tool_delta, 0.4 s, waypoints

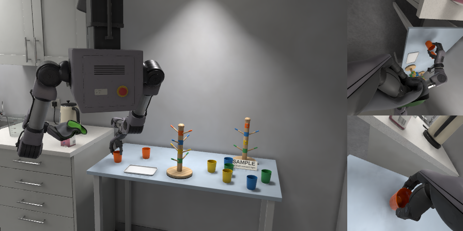R -353 702 1944, 13 99 -5, -81 13 57, 49, tips 14 14 124, 23 77 125, 5 79 125, -12 43 56, -28 40 51. L -548 476 1682, 88 -26 40, -31 -95 6, 2, tips 10 -31 125, 21 -48 125, 5 -48 126, -12 -43 56, -28 -40 51. Base. Camera 1568, 1 22 98, 100 -3 0

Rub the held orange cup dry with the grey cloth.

R500500503500500500485t502529494i499486497m500484495r500500500l500500500 L500500500500500500498t507476492i499512495m500511494r500500500l500501500 B500500500
